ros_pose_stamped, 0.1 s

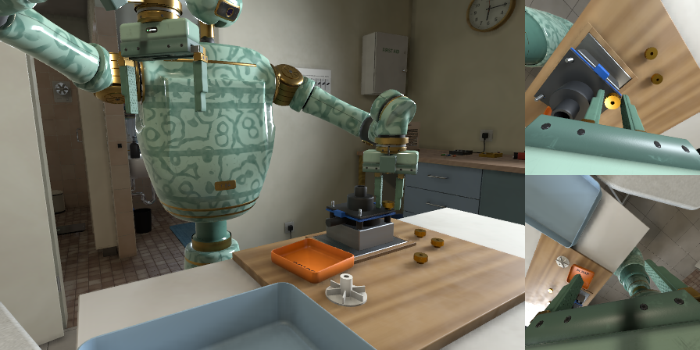R 413 -190 337, 0 0 -100, -64 -77 0, 110. L 437 289 117, 0 -1 -100, 82 57 0, 30. Base. Camera 946 -285 309, -88 44 -17, 45 89 -2
right_pose: {position: {x: 0.4131, y: -0.1900, z: 0.3374}, orientation: {x: 0.940, y: -0.341, z: 0.002, w: 0.001}}
right_gripper: {position: 0.1100}
left_pose: {position: {x: 0.4371, y: 0.2895, z: 0.1173}, orientation: {x: 0.464, y: 0.886, z: -0.002, w: 0.003}}
left_gripper: {position: 0.0299}
base: {forward: 0.0000, left: 0.0000, turn_left: 0.000}

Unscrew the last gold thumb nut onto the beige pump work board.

right_pose: {position: {x: 0.4133, y: -0.1901, z: 0.3372}, orientation: {x: 0.940, y: -0.341, z: 0.002, w: 0.001}}
left_pose: {position: {x: 0.4372, y: 0.2887, z: 0.1180}, orientation: {x: 0.419, y: 0.908, z: -0.003, w: 0.002}}
left_gripper: {position: 0.0192}
base: {forward: -0.0001, left: 0.0000, turn_left: 0.000}
